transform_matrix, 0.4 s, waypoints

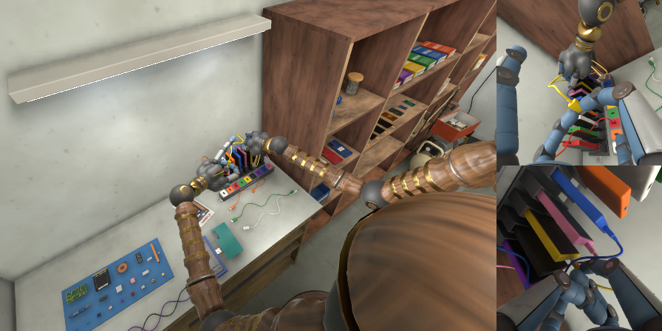R 896 -154 186, 84 0 -54, 54 0 84, 0, tips 0 33 117, 10 4 176, 1 -8 151, -9 5 176. L 742 47 289, 35 -88 -31, -93 -37 0, 10, tips 0 15 162, 117 0 177, 0 -15 162, -119 0 176. Base. Camera 138 368 1020, 55 -38 -74, -59 -81 -3
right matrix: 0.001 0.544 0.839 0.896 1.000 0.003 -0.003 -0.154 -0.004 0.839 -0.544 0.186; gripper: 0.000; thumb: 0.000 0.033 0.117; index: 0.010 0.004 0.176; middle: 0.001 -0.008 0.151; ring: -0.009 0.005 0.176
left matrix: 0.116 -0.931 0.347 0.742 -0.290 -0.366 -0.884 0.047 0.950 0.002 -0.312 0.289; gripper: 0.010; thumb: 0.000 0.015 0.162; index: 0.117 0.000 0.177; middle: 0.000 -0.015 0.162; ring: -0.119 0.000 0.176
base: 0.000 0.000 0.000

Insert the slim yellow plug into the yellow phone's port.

right matrix: 0.001 0.550 0.835 0.894 1.000 0.003 -0.003 -0.153 -0.004 0.835 -0.550 0.169; thumb: 0.000 0.035 0.122; index: -0.008 0.000 0.165; middle: 0.000 -0.020 0.140; ring: 0.011 0.000 0.162
left matrix: 0.116 -0.931 0.347 0.743 -0.290 -0.366 -0.884 0.047 0.950 0.002 -0.312 0.289; gripper: 0.000; thumb: 0.000 0.002 0.151; middle: 0.000 0.005 0.145; ring: -0.120 0.000 0.176
